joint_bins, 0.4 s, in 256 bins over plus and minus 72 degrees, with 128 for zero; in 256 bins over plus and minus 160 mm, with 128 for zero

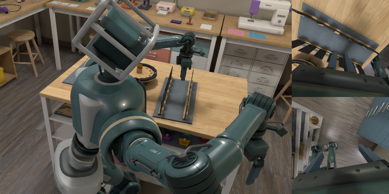R joints -7 119 25 116 -56 91 -145, 343 -337 253, 0 0 -100, 0 -100 0, 110. L joints 81 59 -66 92 -95 106 15, 483 353 145, 1 0 -100, -28 -96 0, 20. Torso joints 314. Base. Camera -115 -772 835, 28 78 -55, 95 -29 7

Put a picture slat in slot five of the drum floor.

128 128 128 128 128 128 128 255 131 117 121 136 131 125 228 46 129 128 128 128
